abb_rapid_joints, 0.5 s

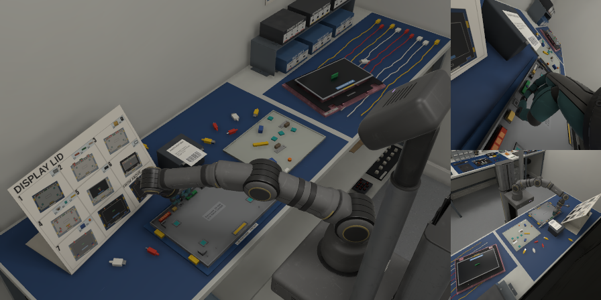R joints -33 60 -10 53 -24 87 123, 548 152 29, 0 -1 -100, -1 -100 1, 1, tips 15 28 90, 15 47 91, 5 37 53. Torso joints 537. Base. Camera -202 814 1169, 48 -55 -68, -76 -65 0
MoveAbsJ [-33.4,59.8,-10.2,52.8,-23.7,86.8,122.5], vmax, fine, tool0;
g_MoveTo 1.2;
Set_thumb [15.1,28.4,90.1];
Set_index [15.5,47.1,91.3];
Set_middle [5.4,37.3,53.0];
Set_torso [537.0];
Set_base [0.0,0.0,0.0];

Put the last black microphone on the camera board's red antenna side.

MoveAbsJ [-33.3,60.1,-10.2,53.3,-23.7,85.9,122.8], vmax, fine, tool0;
g_MoveTo 0.0;
Set_thumb [15.7,34.2,87.7];
Set_index [16.5,41.9,88.0];
Set_middle [5.4,37.4,52.9];
Set_base [0.0,-0.2,0.0];
